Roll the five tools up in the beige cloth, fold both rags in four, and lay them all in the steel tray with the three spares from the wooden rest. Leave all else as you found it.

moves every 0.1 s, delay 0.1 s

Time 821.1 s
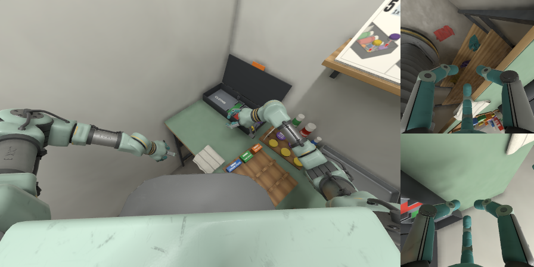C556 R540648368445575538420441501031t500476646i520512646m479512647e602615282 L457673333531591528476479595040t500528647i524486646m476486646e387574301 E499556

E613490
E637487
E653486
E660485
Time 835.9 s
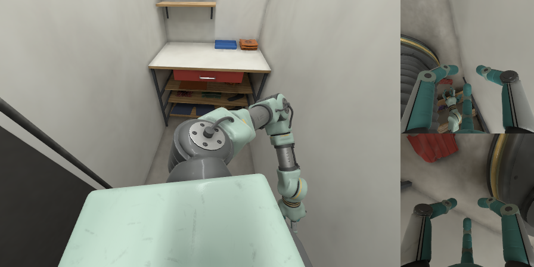C547 R558754161500600500501500600046t500469647i527516646m473515647e525636140 L600677280530591471593479531040t500528647i524486646m476486646e564577346 E584548

R499524500e500526500 L500524499e501526499
R500526500e501527501 L499525500e501526499
R500527499e502528502 L499527500e501528499
R500526500e501528501 L499526500e501527499
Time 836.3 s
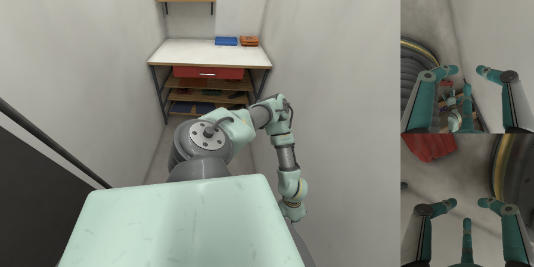C548 R559753163500600500501500600046t500469647i527516646m473515647e526635142 L601677281530591471593479531040t500528647i524486646m476486646e564576348 E584548

R500526500e501527501 L499526500e501527499
R499524500e500527499 L499524500e501526500
R499526500e501527501 L499526500e501527499
R500526500e501527501 L500526500e501527499
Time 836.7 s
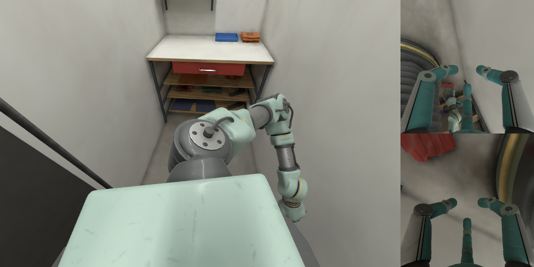C549 R558754159500600500501500600046t500469647i527516646m473515647e525637138 L599678278531591471593479531040t500528647i524486646m476486646e562578344 E584548

R500526500e501527501 L500525500e501527499
R500526500e501527500 L499525500e501527500
R500526500e501528500 L499526500e501527500
R500526500e501528500 L499526500e501528499
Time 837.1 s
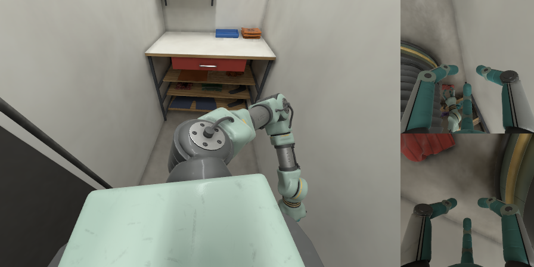C548 R554753161500600500502500600046t500469647i527516646m473515647e521635141 L597677279530591470593479530040t500528647i524486646m476486646e561576346 E584548

R500526500e501528501 L499527500e501528499
R500526500e501527501 L500526500e501527499
R499525500e500527499 L500524500e501526500
R499521500e498526495 L499521500e501524501
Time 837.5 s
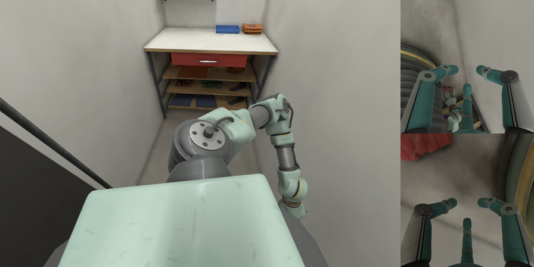C549 R555759162500600500501500600046t500469647i527516646m473515647e522641140 L596683280531591471593479531040t500528647i524486646m476486646e559582347 E584548

R499517500e497522494 L499516500e501520501
R500512499e498516496 L499512500e501514500
R500507500e500510500 Le501508499
Re501504501 L500503500
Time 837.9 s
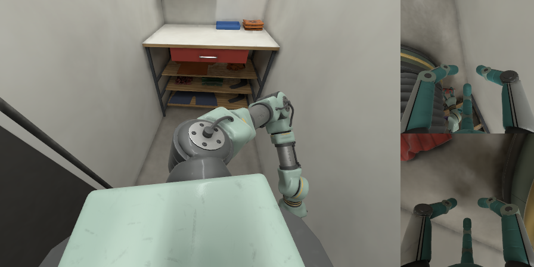C548 R552755164500600500502500600046t500469647i527516646m473515647e517639141 L594678282530591471593479530040t500528647i524486646m476486646e558579349 E584548

hold
hold
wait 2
R496499497500508500500
R493499493500515500500
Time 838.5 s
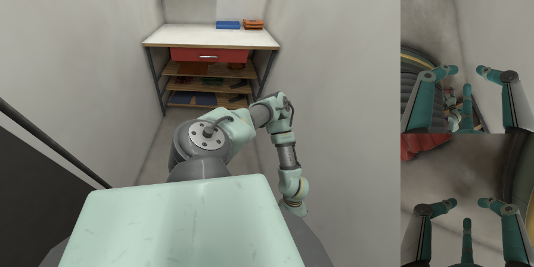C548 R561747163500600500501500600046t500469647i527516646m473515647e527631140 L603671281530591471593479531040t500528647i524486646m476486646e566571348 E584548

R489499490500521500500
R489498489500523500500
R489498489500524500500
R489498489500524500500
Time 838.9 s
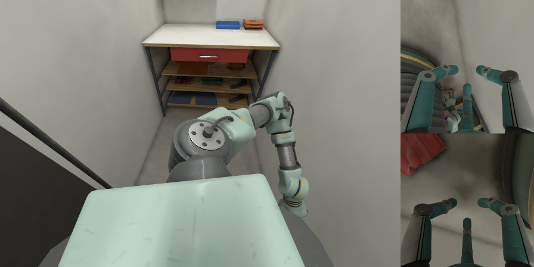C548 R559747160500600500521500598046t500469647i527516646m473515647e524631139 L603671281530591471593479531040t500528647i524486646m476486646e566571348 E584548

R488498489500524500500
R488498489500524500500
R488498488499524500500
R489498488499524500500
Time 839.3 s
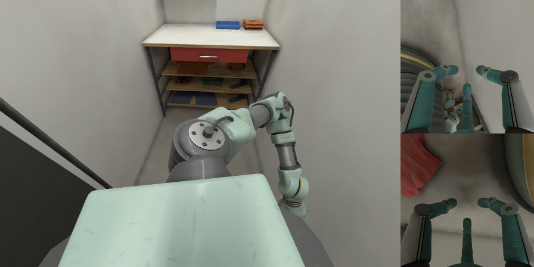C548 R555747157500600500546500589046t500469647i527516646m473515647e519631137 L603671281530591471593479531040t500528647i524486646m476486646e566571348 E584548

R489498489500523500500
R489498489500523499500
R488498489500524500500
R489498489500524500500
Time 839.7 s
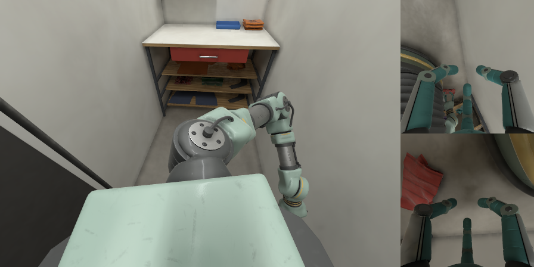C548 R551746152500600500571500571046t500469647i527516646m473515647e512630136 L603671281530591471593479531040t500528647i524486646m476486646e566571348 E584548

R488498489500524500500
R489498489500524500500
R488498489500523500500
R489498489500523500500
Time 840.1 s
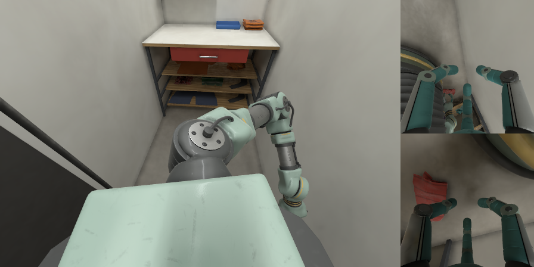C548 R547746149500600500587500549046t500469647i527516646m473515647e508630136 L603671281530591471593479531040t500528647i524486646m476486646e566571348 E584548

R488498489500524500500
R489498490500524499500
R488498489500524500500
R489498489500523500500
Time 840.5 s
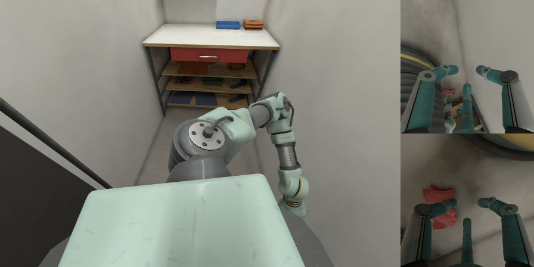C548 R544745145500600500597500524046t500469647i527516646m473515647e503629136 L603671281530591471593479531040t500528647i524486646m476486646e566571348 E584548

R489498489500524500500
R489498489499524500500
R488498489499524500500
R489498489500522500500
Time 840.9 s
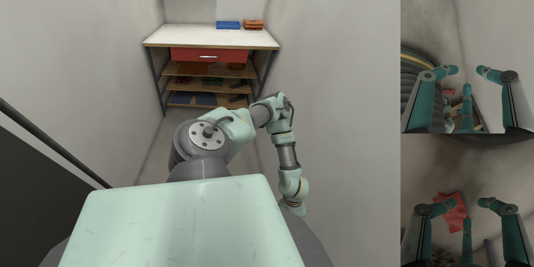C548 R540745142500600500600500497046t500469647i527516646m473515647e499629137 L603671281530591471593479531040t500528647i524486646m476486646e566571348 E584548

R492499492500516500500
hold
R499499499
hold
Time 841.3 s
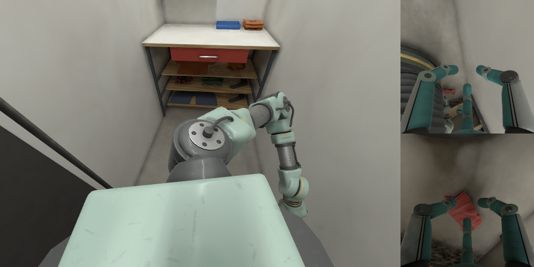C548 R538745139499600500598501480046t500469647i527516646m473515647e497629137 L603671281530591471593479531040t500528647i524486646m476486646e566571348 E584548

hold
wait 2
R500498500e496502498 L500502500e501504499
Re493504496 L500506500e501508499
Re490507493 L499511500e501513499
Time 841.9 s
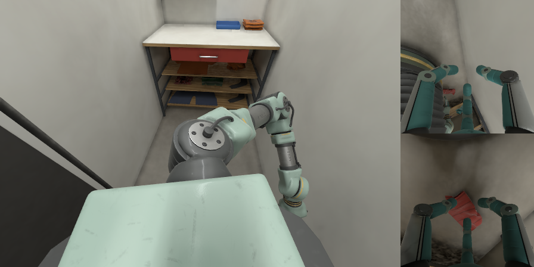C548 R538744139499600500598501479046t500469647i527516646m473515647e497629137 L603671281530591471593479531040t500528647i524486646m476486646e566571348 E584548

Re488509491 L499515500e500516500
Re487511490 L499518500e500520500
Re486512489 L500521500e500523500
Re485513488 L500524500e500525500
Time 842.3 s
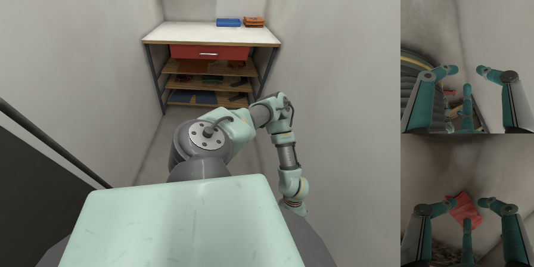C548 R532741136499600500598501479046t500469647i527516646m473515647e486629131 L598674278530591471593479531040t500528647i524486646m476486646e561575345 E584548

Re486514488 L500525500e501526499
Re486515488 L499525500e501526499
Re488514489 L499524500e501525500
Re489513489 L499522500e500524500
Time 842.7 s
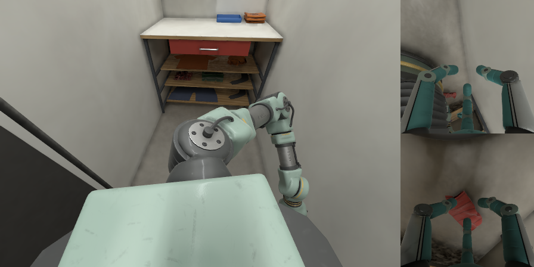C549 R531734134499600500597501478046t500469647i527516646m473515647e482626127 L599675275530591470593479530040t500528647i524486646m476486646e563575342 E584548

Re491511491 L500520500e500522500
R499500500e493510492 L500517500e500519500
Re495508494 L500513500e501515499
L499509500
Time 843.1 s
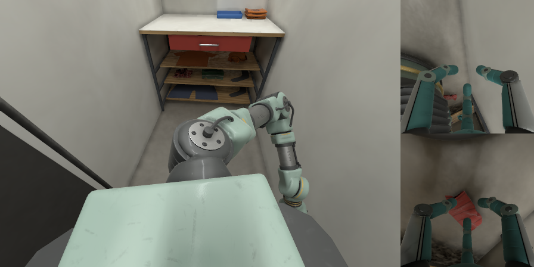C548 R533727139499600500598500480046t500469647i527516646m473515647e481622127 L597675281531591471592479532040t500528647i524486646m476486646e560575348 E584548

hold
hold
L500500500
hold
hold
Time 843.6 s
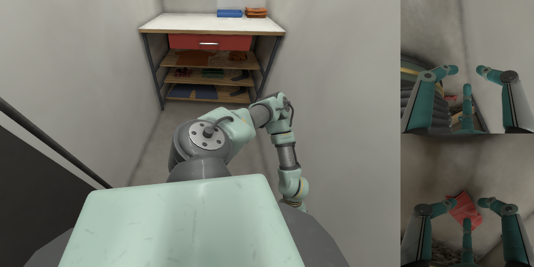C548 R528724136499600500598501479046t500469647i527516646m473515647e475620124 L594673278530591471593479530040t500528647i524486646m476486646e558574345 E584548

hold
R495508491500507499500t500505500i496498500m504498500
R491517481499513498500
R487524475499519497500i496498500m504498500
R488526475498520497500t500503499i496498499m504497499
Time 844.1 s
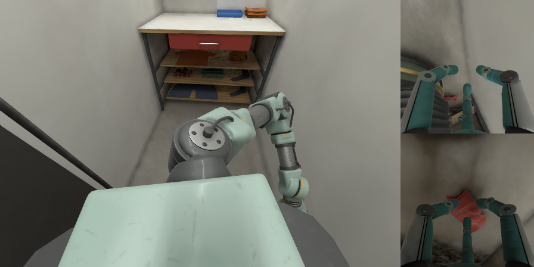C548 R526727133500600500596499470039t500473647i524514646m476514647e474621125 L594673278530591471593479530040t500528647i524486646m476486646e558574345 E584548

R490526479498521497500t500508497i490494496m511494496
R493526484498521497500t500500501i499499500m501500500
R495525488499518497500t500498501m498501501
R497525493499514498500
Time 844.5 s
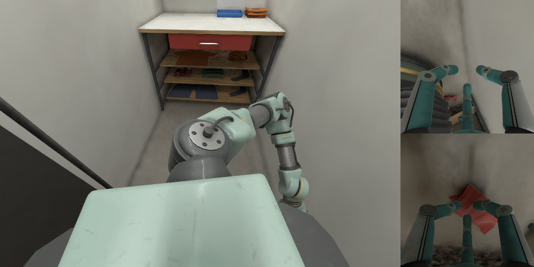C548 R523736126503600497586496449027t500477646i519511645m482511645e474624129 L594673278530591471593479530040t500528647i524486646m476486646e558574345 E584548

R499524495499511498500
R499524498499509498500
R499523498499509499500
R500521499499508499500
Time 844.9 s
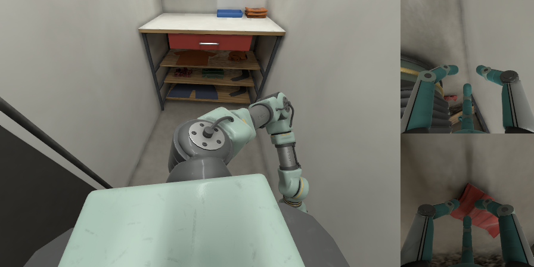C548 R523744124505600496578493438035t500474647i522512646m478513647e478628134 L594673278530591471593479530040t500528647i524486646m476486646e558574345 E584548

R500515499500506499500
hold
hold
hold
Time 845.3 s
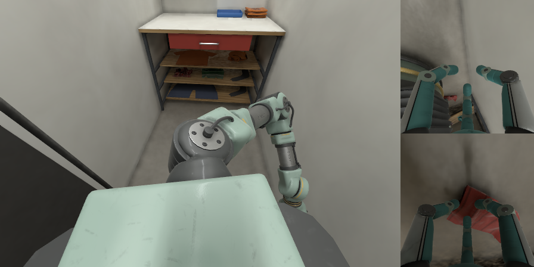C548 R523749124506600496574493433035t500474647i522512646m478513647e483631137 L594673278530591471593479530040t500528647i524486646m476486646e558574345 E584548

hold
R500502500
R500506500
R500509500
R500510500
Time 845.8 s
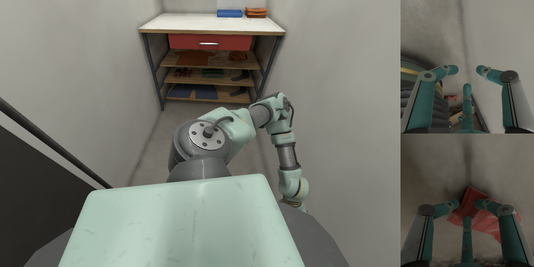C548 R522750124506600496574493433035t500474647i522512646m478513647e484631138 L594673278530591471593479530040t500528647i524486646m476486646e558574345 E584548

R500510500
R500510500
R500510500
R500509500
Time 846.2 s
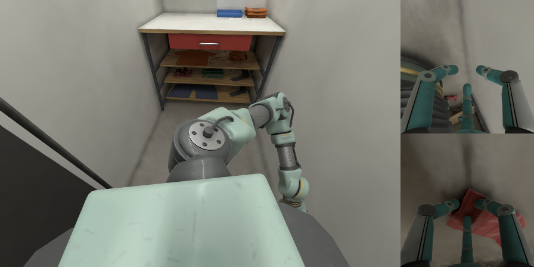C548 R523754124506600496574493433035t500474647i522512646m478513647e488633139 L594673278530591471593479530040t500528647i524486646m476486646e558574345 E584548

R500506500
hold
hold
hold
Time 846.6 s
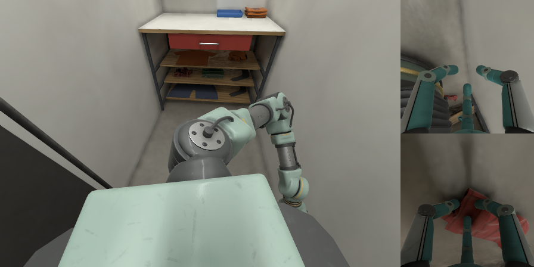C548 R522756124506600496574493433035t500474647i522512646m478513647e492634140 L594673278530591471593479530040t500528647i524486646m476486646e558574345 E584548

hold
R500500500
R500501500
R500502500
R500502500
hold
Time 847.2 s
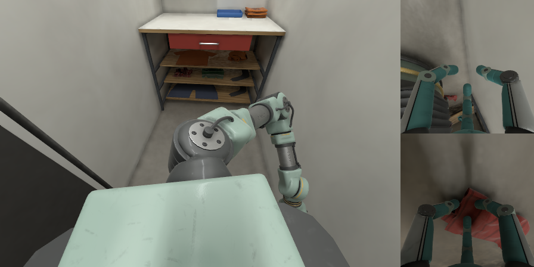C548 R522757124506600496574493433035t500474647i522512646m478513647e492634140 L594673278530591471593479530040t500528647i524486646m476486646e558574345 E584548

hold
Ri501501501
hold
Ri502501501
Rm499501500
Rt500499501
Rt500502500i497498499m504498499
R501501499t500508497i489493495m511493495
Rt500516493i479488489m521488489
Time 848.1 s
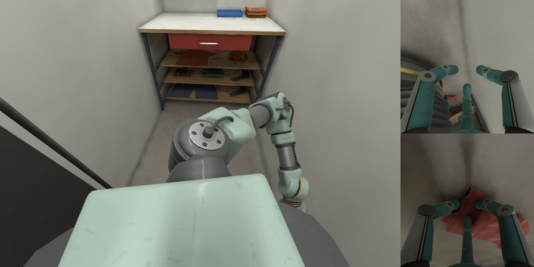C548 R522757124505600496574493433029t500476646i519511646m481511646e493634140 L594673278530591471593479530040t500528647i524486646m476486646e558574345 E584548

Rt500524488i471483481m529483481
R501499499t500521489i476486483m524486483
R501499499t500514493i482491489m518491489
Rt500515492i481490487m519490487
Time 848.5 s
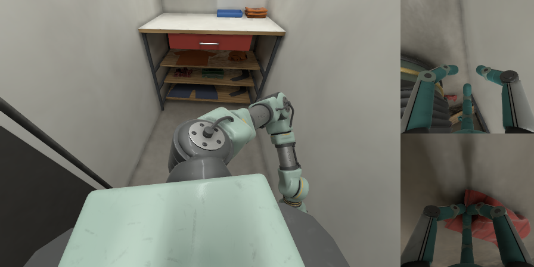C548 R523757124506600496574493433001t500488641i507503639m493503639e494635141 L594673278530591471593479530040t500528647i524486646m476486646e558574345 E584548

R501500499t500516492
R501500499t500517490i480489485m520489485
R501499498t500518490i479489485m521489485
R501499499t500517490
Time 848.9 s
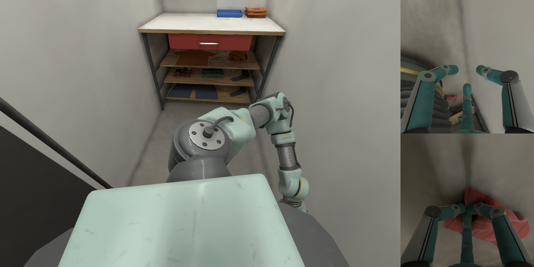C548 R523758123506600496574493433001t500488643i506503641m493503641e495635141 L594673278530591471593479530040t500528647i524486646m476486646e558574345 E584548

R501499499i480489485m520489485
Rt500516491i481490486m519490486
Rt500514493i483491489m517491489
Rt500513493i485492490m515492490
Rt500512494i486493491m514492491
Rt500514492i484492489m516491489
Rt500517490i481490486m519490486
Rt500519489i479489484m522488484
R500500500t500520488i477488482m523487482
Rt500520487i477487481m523487481
Rt500521487m524487481
hold
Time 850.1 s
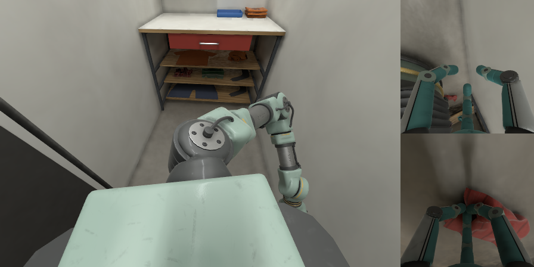C548 R523757123506600496574493433001t500489644i506503642m494503642e495635140 L594673278530591471593479530040t500528647i524486646m476486646e558574345 E584548

hold
hold
R500500500i476487481
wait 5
R500497500
R500493500
R500490500i476487480
R501488500m524486480
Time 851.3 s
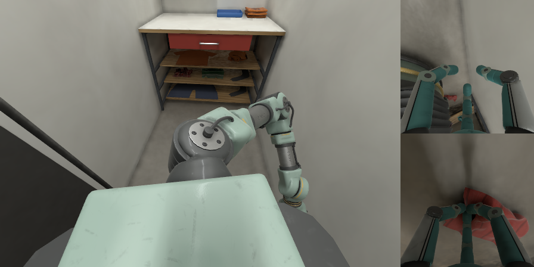C548 R524756123506600496574493433001t500489644i506503643m494503642e493634140 L594673278530591471593479530040t500528647i524486646m476486646e558574345 E584548

R500487499
R500487500
R499488500
R500488500
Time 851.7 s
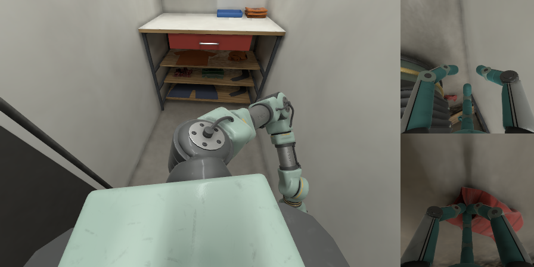C548 R524752123506600496574493433001t500489644i506503642m494503642e488632138 L594673278530591471593479530040t500528647i524486646m476486646e558574345 E584548

R500491500
hold
hold
hold
